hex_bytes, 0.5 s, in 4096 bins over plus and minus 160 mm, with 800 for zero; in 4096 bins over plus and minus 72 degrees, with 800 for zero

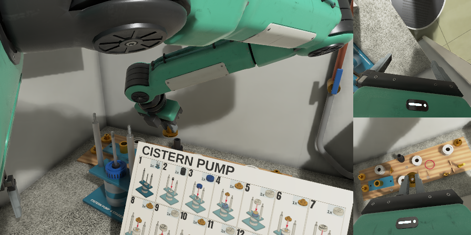R -17 411 736, 30 82 50, 86 0 -51, 16. L -386 460 440, 0 100 0, -93 0 -36, 110. Base. Camera 1402, 0 46 89, 100 0 0

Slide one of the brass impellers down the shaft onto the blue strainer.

6615A730D8157FF7E9FFF800800800800800800000800800800
